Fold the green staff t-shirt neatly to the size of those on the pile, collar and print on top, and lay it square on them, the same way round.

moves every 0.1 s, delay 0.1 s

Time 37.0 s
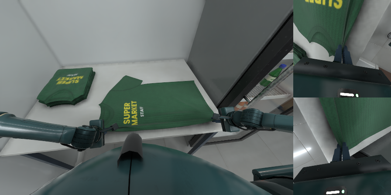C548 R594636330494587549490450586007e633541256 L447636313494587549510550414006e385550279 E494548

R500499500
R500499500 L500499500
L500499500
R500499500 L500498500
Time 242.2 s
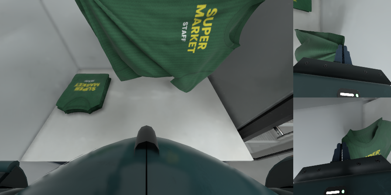C550 R597508381500555583500583445004e621505268 L441508380500556583499417556003e393516291 E500550

R501495524506500500500 L500495524506500501500e508497506
R501496523505500500500 L500497523505500500500
R501497520504500500500 L501496520505500500500
R501498515503500500500 L500498515
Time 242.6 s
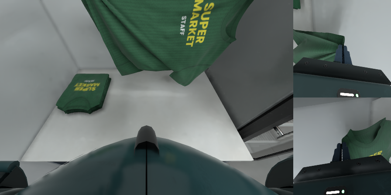C550 R597506391499549587500587451004e617505274 L442506391500549587500413549003e396515294 E500550

R501499510503500500500 L500499510502500500500
R500499505 L500499505
hold
hold
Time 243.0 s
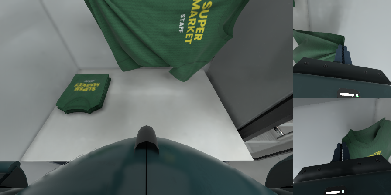C550 R597506395499547588500588453004e615505277 L442506394500547588500412547003e398516296 E500550

hold
hold
hold
hold
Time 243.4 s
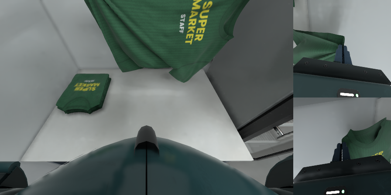C550 R597506395499547588500588453004e615505277 L442506394500547588500412547003e398516296 E500550

hold
hold
hold
hold
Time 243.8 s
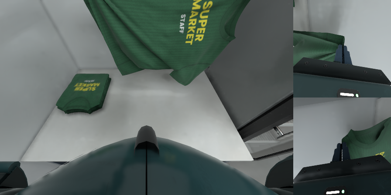C550 R597506395499547588500588453004e615505277 L442506394500547588500412547003e398516296 E500550

hold
hold
hold
hold
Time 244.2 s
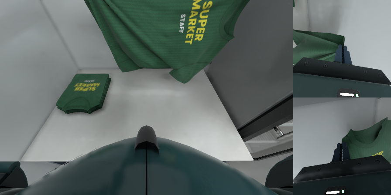C550 R597506395499547588500588453004e615505277 L442506394500547588500412547003e398516296 E500550

hold
hold
hold
hold
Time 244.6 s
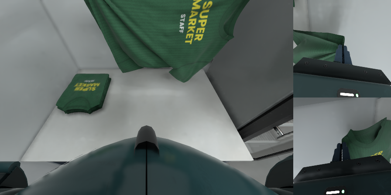C550 R597506395499547588500588453004e615505277 L442506394500547588500412547003e398516296 E500550

hold
hold
hold
hold
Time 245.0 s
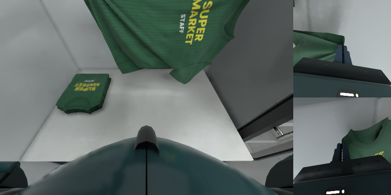C550 R597506395499547588500588453004e615505277 L442506394500547588500412547003e398516296 E500550

hold
hold
E500491
E500472
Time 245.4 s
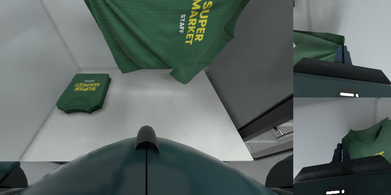C550 R597506395499547588500588453004e615505277 L442506394500547588500412547003e398516296 E500550

E500454
E500451
hold
hold
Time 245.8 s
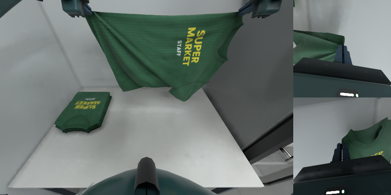C540 R597509393499547588500588453004e615509275 L442510392500547588500412547003e398520293 E500540

hold
hold
hold
hold
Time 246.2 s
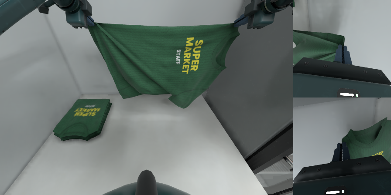C538 R597510393499547588500588453004e615509275 L442510392500547588500412547003e398520293 E500538

hold
hold
hold
hold
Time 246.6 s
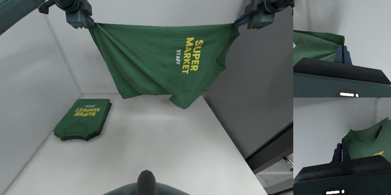C538 R597510393499547588500588453004e615509275 L442510392500547588500412547003e398520293 E500538

R501501508e495497504 L500501508502500500500
R501504518502501500500 L500503517
R501507528503501500500 L501507527503500500500
R502509534504500500500 L502509534505500500500
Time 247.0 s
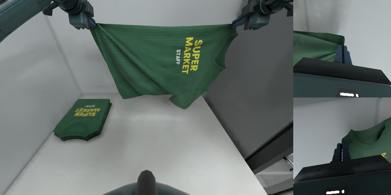C538 R597511398500545589500589455004e613509277 L442511397500545589500411545003e400521294 E500538

R502510537506500500500 L502511536506499501500
R502513536507500499500 L502512535507499500500
R501514530507500499500 L502513529507500500500
R501514522507500500500 L501514522507500500500
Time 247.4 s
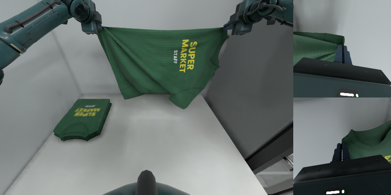C538 R598517413499538592501592462004e605513288 L443517412500538592499408538003e407524300 E500538

R501514513505500500500 L500515513506500500500
R501515504503501500500 L500516504
R500518496501501500500 L500517495
R500519489499500500500 L499519488498500500500
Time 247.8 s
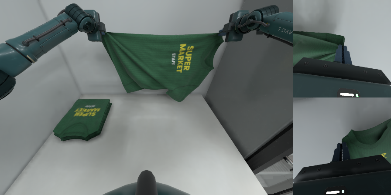C538 R598523417500533595500595467004e603518291 L443523416500532595500405532003e409529302 E500538

R500519482497500500500 L499521483497500500500e483505491
R499520479496500500500e517497482 L499521480496500500500e482505490
R499522477495500500500 L498521477495500500500
R499524475493500500500 L498523475493500500500
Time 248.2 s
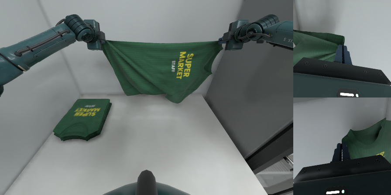C538 R598532410500537593500593463004e610518286 L443532409500537593500407537003e402532298 E500538

R499527470491500500500 L499527472491500500500
R498528467491500500500 L499527468490500500500
R498530462490500500500 L499528463490500500500
R498530460489500500500e517504476 L498529461490500500500
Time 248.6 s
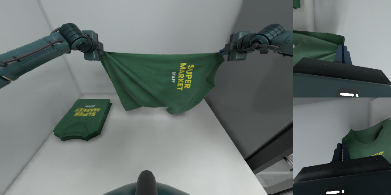C538 R597544397500548588500588452004e618519277 L442543396500548588500412548003e394535293 E500538

R498530459489500500500e516505476 L498530459489500500500
R498530458490500500500e516508475 L498530458489500500500
R498529460490500500500e514509477 L498530460489500500500
R498528462489500500500e511509481 L498531461489500500500
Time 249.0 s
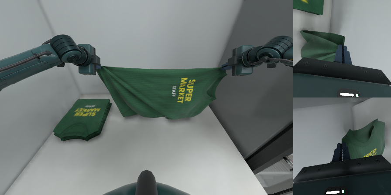C538 R596557379500560580500580440004e625522267 L441556378500560580500420560003e387538286 E500538

R498525464490500500500e510509481 L498531463489500500500
R498524466492500500500 L498531465489500500500
R498524467492500500500 L498531466490500500500
R497522470493499500500 L499529468490500500500
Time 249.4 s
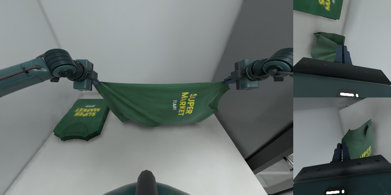C538 R596567364500570571500571430004e630526258 L440569362500572570500430572003e381541280 E500538

R498513481495499500500 L499518480
R500504494498500500500 L500506493
L500501500
hold
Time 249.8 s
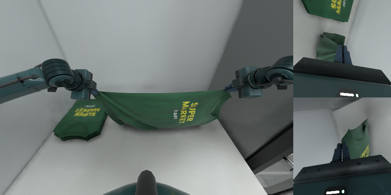C538 R595572357500574567500567426004e632529254 L440575355500576565500435576003e379542276 E500538

R500500500
L500499500499500500500
hold
hold
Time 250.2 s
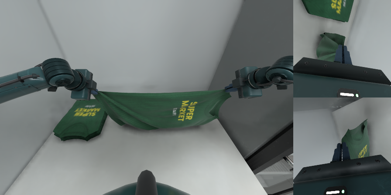C538 R595572357500574567500567426004e631529254 L440575355500577564500436577003e379542277 E500538

hold
hold
hold
hold
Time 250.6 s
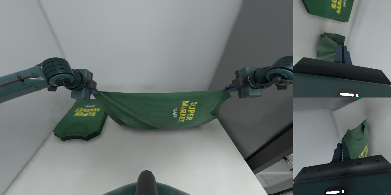C538 R595572357500574567500567426004e631529254 L440575355500577564500436577003e379542277 E500538

hold
hold
hold
hold
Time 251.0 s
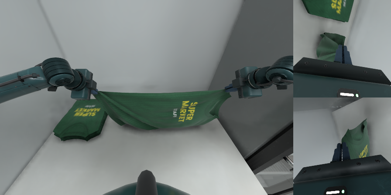C538 R595572357500574567500567426004e631529254 L440575355500577564500436577003e379542277 E500538

hold
hold
hold
hold
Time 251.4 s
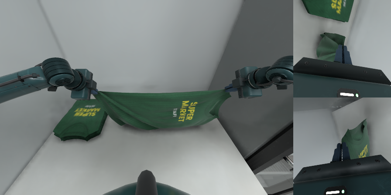C538 R595572357500574567500567426004e631529254 L440575355500577564500436577003e379542277 E500538

hold
hold
hold
R499508487497500500500 L499513486496500500500e497500495
R497517475494500500500e505512488 L499527472492500500500e493502490
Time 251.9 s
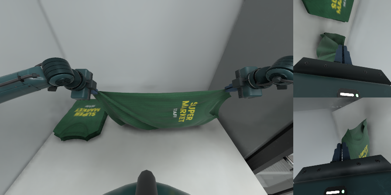C538 R595572357500574567500567426004e631529254 L440575355500577564500436577003e379542277 E500538

R497519471493500500500 L498532466490500500500
R497519473493500500500 L498532467489500500500
R496515478493500500500 L498531468490500500500
R496514481493500500500 L499532467490500500500
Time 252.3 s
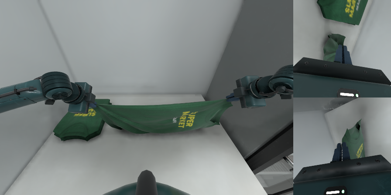C538 R594580346499580560500560420004e633534249 L439587342500585553500447585003e376544272 E500538

R495511483495500500500 L499532467491499500500
R494510485496500500500 L499532468491500500500
R493509487496500500500 L498533468491500500500
R491508488495500500500 L499533467492500500500
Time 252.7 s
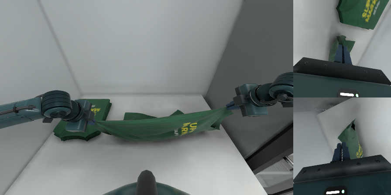C538 R592585339499584554500554416004e634536247 L439601328500591542500458591003e374547267 E500538

R490508489495500500500 L499534467492500500500
R490507490496500500500 L499533468492500500500
R490506491496500500500 L499532470491500500500
R490505492496500500500 L499531471491500500500
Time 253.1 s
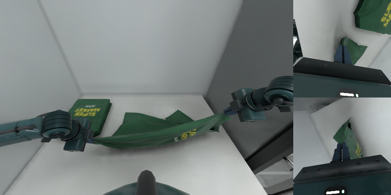C538 R588588334500588548500548412004e634535248 L439616314500595531500469595003e372551263 E500538

R490505492496500500500 L499530474493500500500e499504497
R490505493497500500500 L500529475495500500500
R489505494498500500500 L500528477496500500500
R489505494498500500500 L499528478496500500500
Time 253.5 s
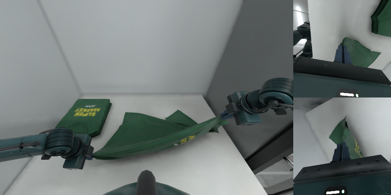C538 R583590331500590543500543410004e633534250 L438629303500598521500479598003e372554262 E500538

R489504495498500500500 L499526480496500500500
R489503495498500500500 L499526480497500500500
R489503495498500500500 L500526481497500500500
R489503496498500500500 L500524483497500500500
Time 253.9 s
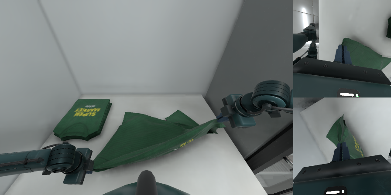C538 R578592328500591541500541409004e632533253 L438641294500599516500484599003e372558260 E500538

R490503497498500500500 L500522485497500500500
R490502498498500500500 L499519487497500500500
R492501499 L499514491
R495500499 L500509494499500500500
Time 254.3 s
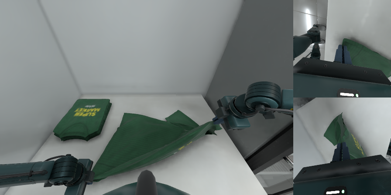C538 R574594327500592538500538408004e631532257 L438650287500599512500488599003e373562260 E500538

L500504497499500500500
R499500500
L500500500
hold
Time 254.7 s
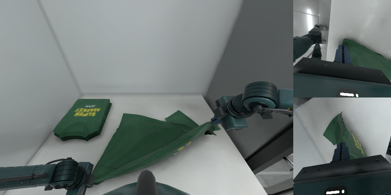C538 R572594327500593538500538407004e630531259 L438653285500599510500490599003e374563260 E500538

hold
E500506
E500525
E500547
E500557
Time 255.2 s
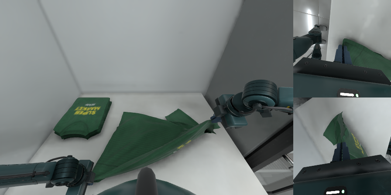C540 R572593327500593538500538407004e630531259 L438652286500599510500490599003e374562260 E500540

E500546
hold
hold
hold
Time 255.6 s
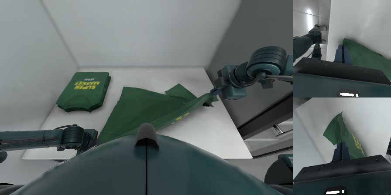C551 R572589329500593538500538407004e630526261 L438648288500599510500490599003e374558263 E500551

hold
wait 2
L500500500500500500522
hold
hold
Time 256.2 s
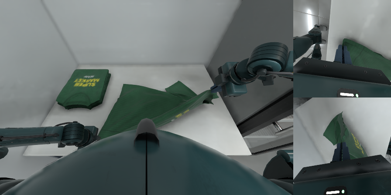C552 R573589329500593538500538407004e630526262 L438648288500599510500490599006e374558263 E500552

hold
L500499500500500500516
L497493500
L494484500499501500500
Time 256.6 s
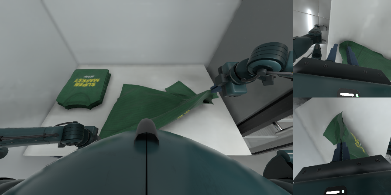C552 R573589329500593538500538407004e630526262 L438648288500599510500490599034e374558263 E500552

L493480500498502500500
L493482501
L495487501499501500500
L497491501498502500510
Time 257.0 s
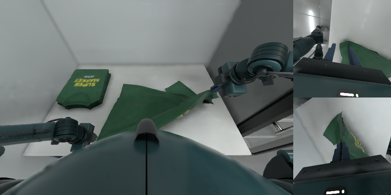C552 R573589330500593538500538407004e630526262 L435640289500600509502491600040e371553260 E500552

L498495503498503500500
L499498505498504501500
L500500508498505501500
L501501512498505500500
